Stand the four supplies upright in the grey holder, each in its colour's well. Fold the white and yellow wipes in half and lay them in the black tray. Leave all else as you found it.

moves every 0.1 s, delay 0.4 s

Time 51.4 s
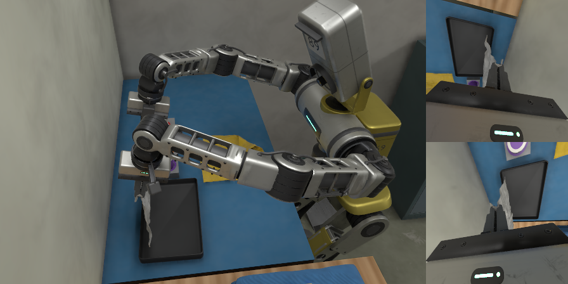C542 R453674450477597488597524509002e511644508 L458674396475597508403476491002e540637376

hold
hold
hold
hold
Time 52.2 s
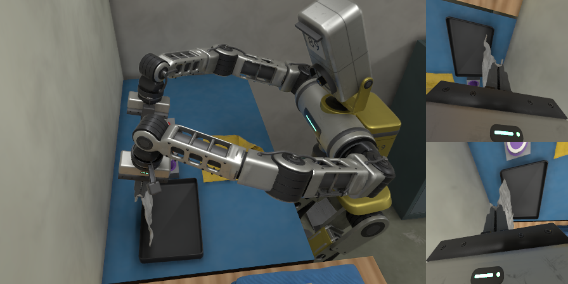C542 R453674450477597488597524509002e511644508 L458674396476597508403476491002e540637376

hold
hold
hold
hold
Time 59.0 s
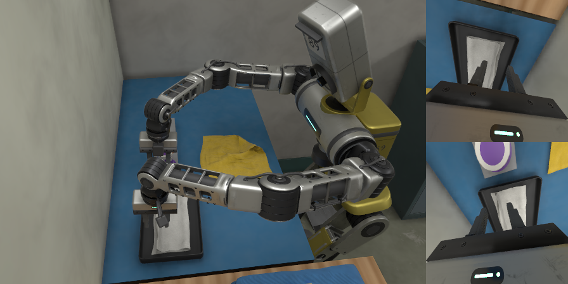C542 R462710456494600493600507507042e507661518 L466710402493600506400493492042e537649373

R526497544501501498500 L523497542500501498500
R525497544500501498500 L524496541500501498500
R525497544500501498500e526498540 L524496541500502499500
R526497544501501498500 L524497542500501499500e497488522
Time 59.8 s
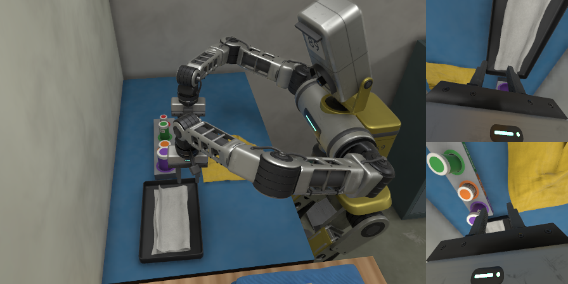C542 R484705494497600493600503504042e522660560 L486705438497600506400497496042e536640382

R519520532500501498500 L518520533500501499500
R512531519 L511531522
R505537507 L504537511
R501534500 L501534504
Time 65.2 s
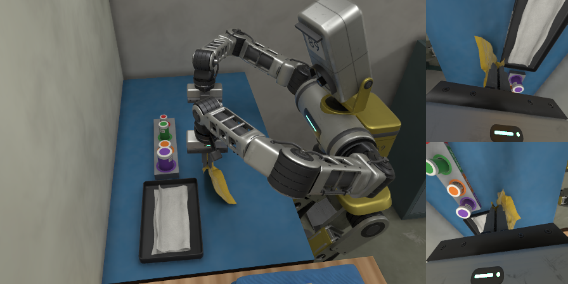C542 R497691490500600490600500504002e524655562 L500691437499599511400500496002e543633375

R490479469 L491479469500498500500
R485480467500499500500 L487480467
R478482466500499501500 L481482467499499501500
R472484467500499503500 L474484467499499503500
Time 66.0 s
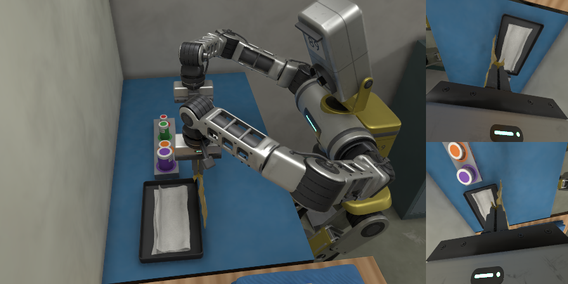C542 R488673464500599490600501507002e513643535 L492673411498599511400499492002e552630364

R456502489498500511500 L457502488498500511500e486507514
R463502491499500510500 L464502491499500509500
R472501493500500508500 L473501493499500508500
R479501495500499506500 L480500495500500506500
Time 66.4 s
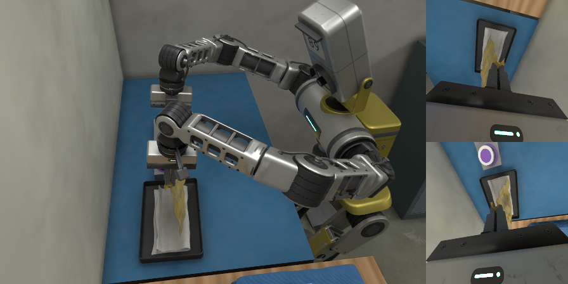C542 R470670454488599489599513509002e511641519 L474671401486598510401486491002e548632368

R489501498 L489500497
R496501500
hold
hold
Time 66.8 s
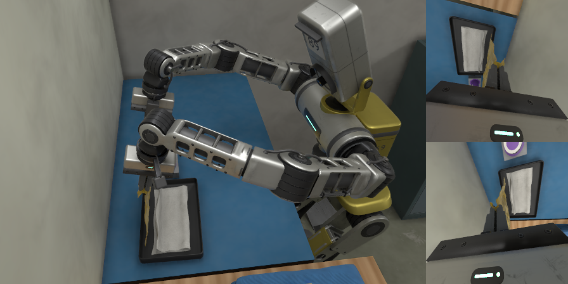C542 R455671450476596488596525508002e511641511 L460671397473596508404474492002e543635374

L500500500
hold
hold
hold
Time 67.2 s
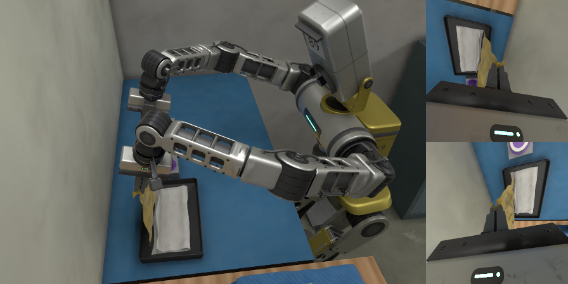C542 R453671450474596487596527509002e511642509 L458671396472596508404473492002e541636375

hold
hold
hold
hold
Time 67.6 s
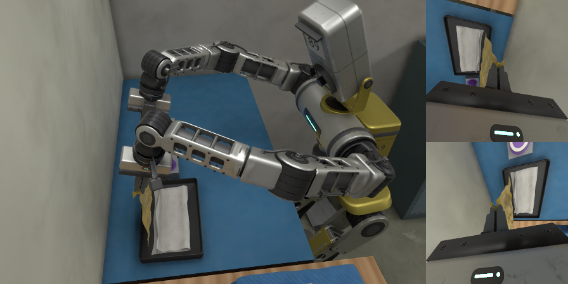C542 R453671450474596487596527509002e511642509 L458671396472596508404473491002e541636375

hold
R500500500500500501500
hold
hold
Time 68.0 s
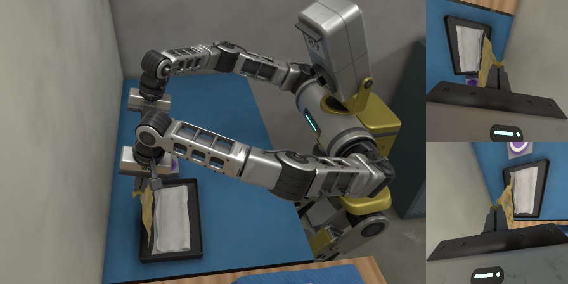C542 R453671450474596487596527509002e511642509 L458671397472596508404473491002e541636375

hold
hold
hold
hold
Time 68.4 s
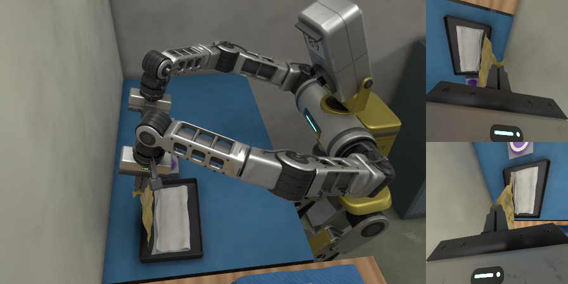C542 R453671450474596487596528509002e511642509 L458671397472596508404473491002e541636375

hold
hold
hold
R501510499500500498500 L500510500500500499500
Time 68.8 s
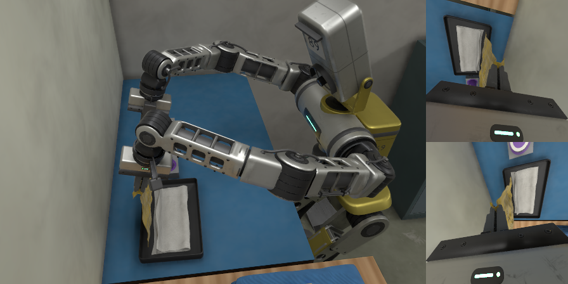C542 R453671450474596487596528509002e511642509 L458671397472596508404473491002e541636375

R503521500500500497500 L502521500500500497500
R510526501500500496500 L510526501500500496500
R519525502500500495500 L520525502500500495500
R527523503501500494500 L527523503501500494500
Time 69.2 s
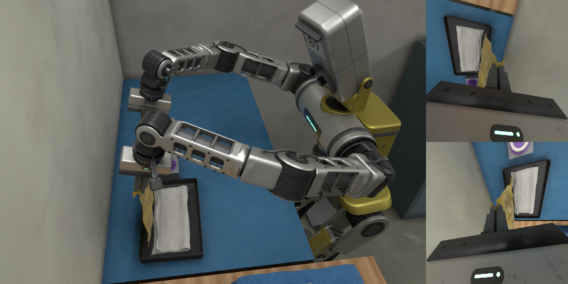C542 R453672450474596487596527509002e511642509 L458672397472596508404473491002e541636375

R529522503501500493500 L529522503501500494500
R529521503501500493500 L530522502501500494500
R530521503500500494500 L530521502501500494500e512501484
R530521503500500494500 L530521503501500494500
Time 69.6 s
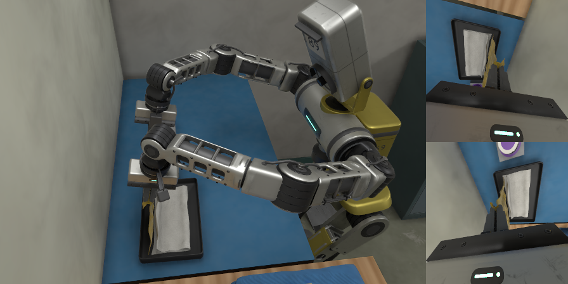C542 R459683450480597488597521509002e509646514 L464683397479597508402479492002e543638370

R530521503501500494500 L530520504500500494500
R530521503501500494500 L530521502500500493500
R528521503501500494500e500507510 L528521502501499493500
R522523502500500494500 L522523502501500495500
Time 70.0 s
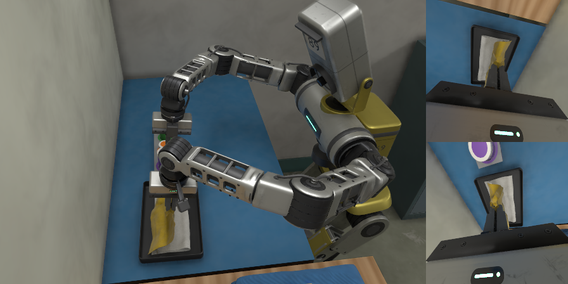C542 R473692451489599488599512509002e509651521 L477693398487599510401488491002e548640362

R514524501500500496500 L514524501500500496500
R505522501 L505522501
R498517500500500499500 L498517500
R496511499 L496511500
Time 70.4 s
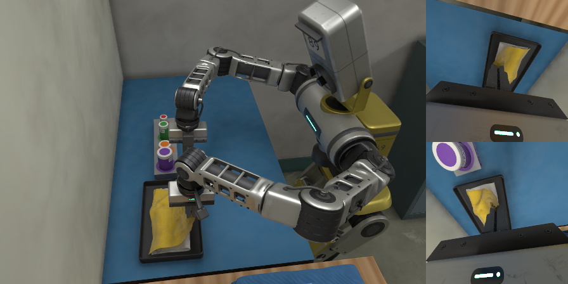C542 R485702452498599490600503509002e508655526 L490702399496599510400497491002e552642356

R497505499 L497505500
L499502500
hold
R500500500
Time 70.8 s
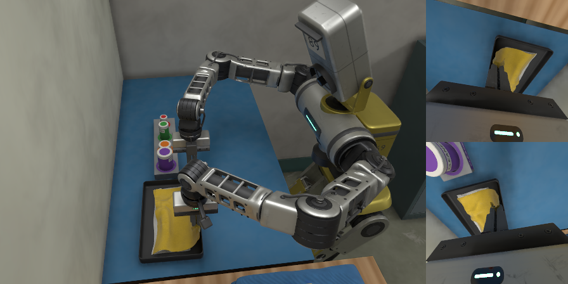C542 R487711453501599490600500509002e508660527 L492711400499599510400500491002e552646354

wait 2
R489504499 L490504498
R477509497501499500500 L479508497500499500500
R470513496 L472512497499499500500
R468513496501499501500 L470513496498499501500
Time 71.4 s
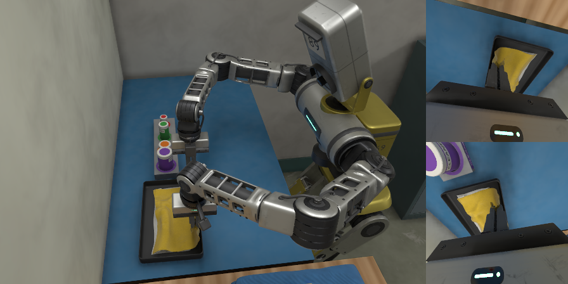C542 R487711453501599489600500509002e508660527 L491712400499599510400500491002e551646355

R468513496501499503500 L469513496498499502500
R469513496501499504500 L470513496499499503500
R471514496501500504500 L472514496499500504500
R474515496501500504500 L474515497498500504500
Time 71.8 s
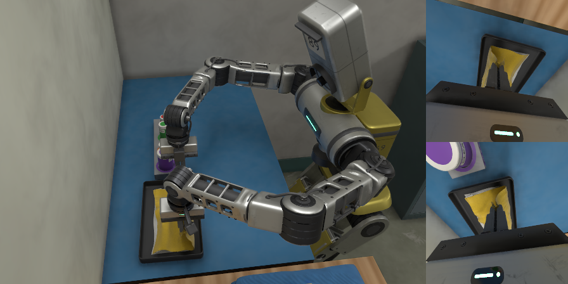C542 R476715451501600491600499510002e507662522 L482716398499600509401500490002e546649359

R483518498500500503500 L483518498498500503500
R493519499500500502500 L493520499e496507506
R499519500 L499519499500500501500
R501517500 L501517500
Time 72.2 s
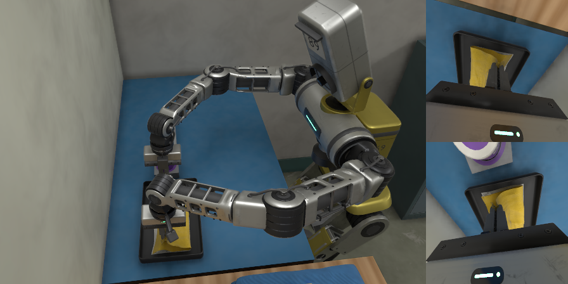C542 R463722449497600492599504511002e506665514 L469722397495600507401496489002e539655367

R501511500 L502511500
R501504500
hold
hold
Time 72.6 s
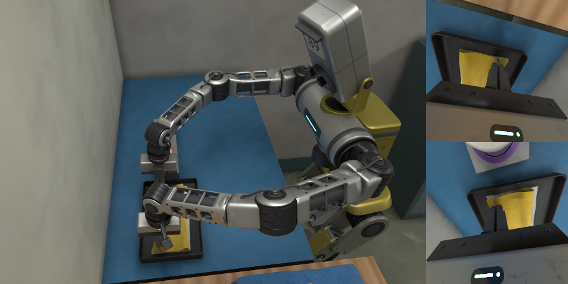C542 R460730449494600493599507511002e507670510 L466730396492600506401493489002e536659370

hold
R497500500500500500519 L497500500500500500519
R494500499500500500540 L494500500500500500540
R493500499 L493501500
R494498499 L493499499
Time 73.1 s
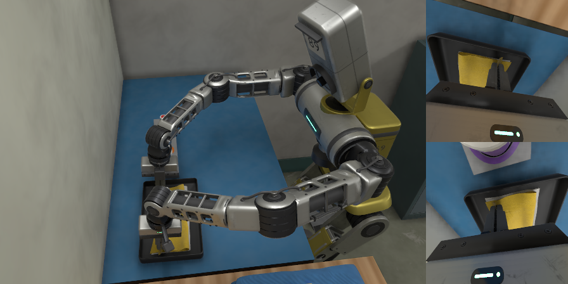C542 R460732449494600493599507511002e507671511 L466732396492600506401493489002e536660370

R496490499 L496490499
R499480500 L499480500
R500473501 L500472500
R501470501500500500504 L501470500500500500504
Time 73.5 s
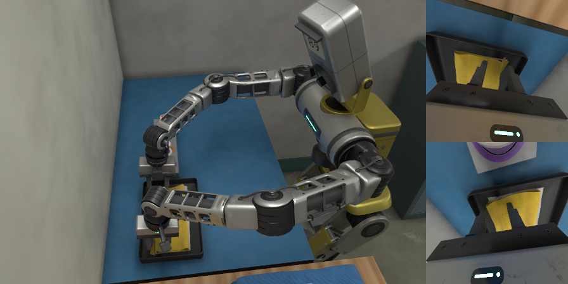C542 R458732449494600493599506511042e507671509 L464732396492600506401493489042e535661372

R506468502 L506468499
R512466504500500500509 L513466499500500500509
R521467507 L522466498
R529469510500500500509 L530468497500500500509
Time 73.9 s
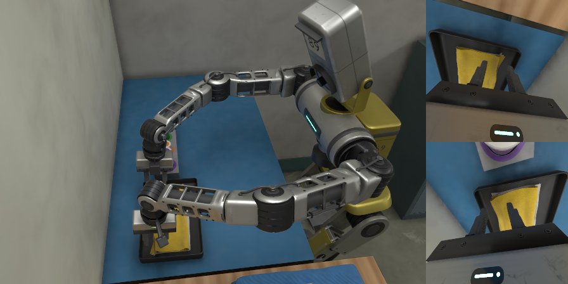C542 R457726449494600493599507511042e507667508 L463726396492600506401493489042e535658372

R532470512 L534470497
R531470512500500500506 L534471497500500499506e525480480
R527475510 L529476497e522483485
R521482507e504487513 L522482498
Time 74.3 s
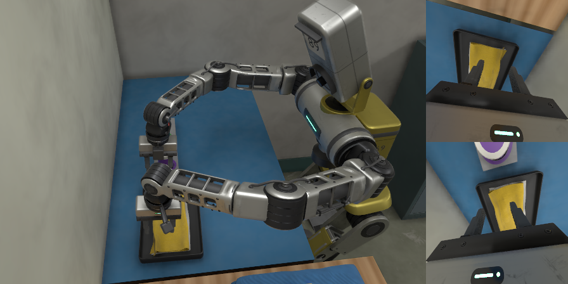C542 R463710451494600492599507511055e507660514 L469710395492600506401493489055e540649367

R512490503 L512490499
hold
hold
hold
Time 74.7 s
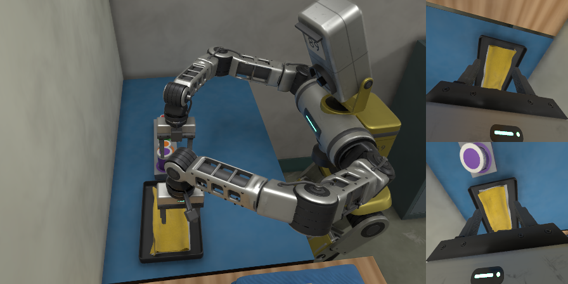C542 R476697456493599492599508511070e508653525 L483697394492600506401493489070e551641358

R500500500
hold
hold
hold
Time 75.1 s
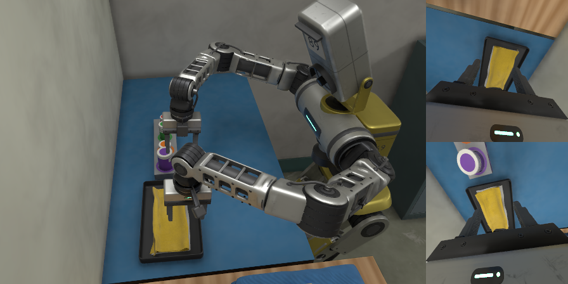C542 R479694456494599492599507511070e509651527 L486694394492600506401493489070e554639356

hold
hold
hold
hold
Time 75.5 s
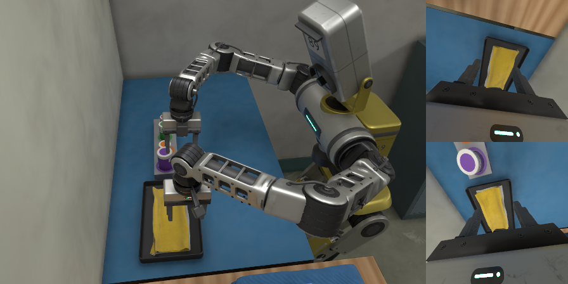C542 R479694456494600492599507511070e509651527 L486694394493600506401493489070e553639356

hold
hold
hold
hold
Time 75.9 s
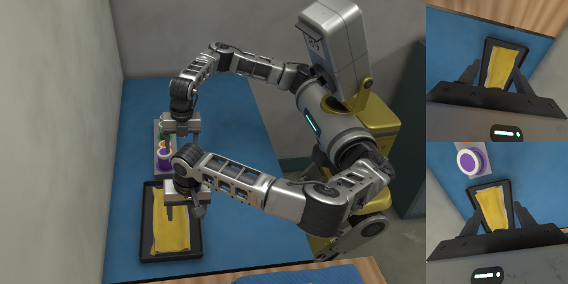C542 R479694456494600492599507511070e509651527 L486694394493600506401493489070e553639356

done
